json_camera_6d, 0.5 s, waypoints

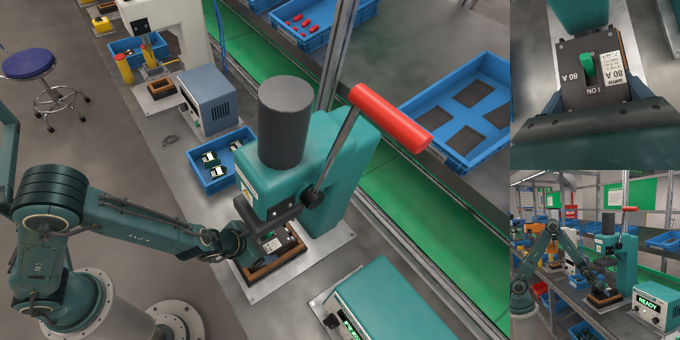R 20 200 795, 54 20 82, 52 69 -51, 92. Camera 838, -1 -59 -81
{"arm": {"position": [0.020, 0.200, 0.795], "rotation": [0.662, -0.699, -0.270, 0.518, 0.688, -0.509], "gripper": 0.092}}

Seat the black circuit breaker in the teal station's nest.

{"arm": {"position": [0.020, 0.201, 0.796], "rotation": [0.663, -0.698, -0.269, 0.518, 0.688, -0.508], "gripper": 0.110}}
